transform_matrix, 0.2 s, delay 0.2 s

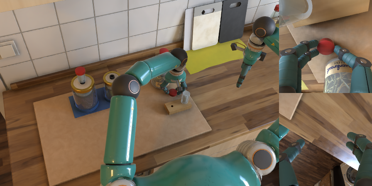R 423 -358 199, 0 0 -100, 72 -69 0, 93, tips 0 -56 146, 12 54 146, -12 55 146. L 543 -124 30, 8 -6 -99, 16 99 -5, 32, tips 0 26 145, 12 -23 146, -12 -21 147. Base. Camera -211 270 1021, 61 -19 -77, -27 -96 2
right matrix: 0.692 0.722 -0.005 0.423 0.722 -0.692 0.001 -0.358 -0.003 -0.004 -1.000 0.199; gripper: 0.093; thumb: 0.000 -0.056 0.146; index: 0.012 0.054 0.146; middle: -0.012 0.055 0.146
left matrix: -0.984 0.158 0.084 0.543 0.153 0.986 -0.060 -0.124 -0.092 -0.047 -0.995 0.030; gripper: 0.032; thumb: 0.000 0.026 0.145; index: 0.012 -0.023 0.146; middle: -0.012 -0.021 0.147
base: 0.000 0.000 0.000

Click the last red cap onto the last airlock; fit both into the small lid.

right matrix: 0.691 0.722 -0.005 0.423 0.722 -0.692 0.001 -0.358 -0.003 -0.004 -1.000 0.199; index: 0.012 0.055 0.147
left matrix: -0.984 0.158 0.082 0.543 0.153 0.986 -0.064 -0.124 -0.091 -0.050 -0.995 0.028; gripper: 0.013; thumb: 0.000 -0.010 0.127; index: 0.012 0.005 0.135; middle: -0.012 0.005 0.135
